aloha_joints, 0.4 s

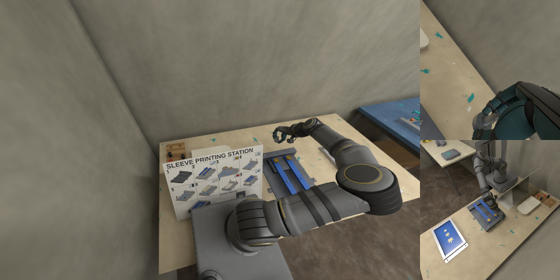R joints 100 54 64 94 -21 38 -51, 417 -330 145, 1 1 -100, 99 15 1, 20, tips 13 21 104, 18 55 105, 3 53 105. Torso joints 589. Base. Camera 14 141 736, 62 -14 -77, -22 -98 0
[1.742, 0.937, 1.119, 1.634, -0.364, 0.669, -0.885, 0.25, 0.013, 0.021, 0.104, 0.018, 0.055, 0.105, 0.003, 0.053, 0.105, 0.589, 0.000, 0.000, 0.000]

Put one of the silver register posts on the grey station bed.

[1.669, 1.197, 1.036, 1.231, -0.399, 0.849, -1.114, 0.07, 0.014, 0.031, 0.102, 0.017, 0.049, 0.104, 0.003, 0.051, 0.104, 0.589, 0.000, 0.000, 0.000]
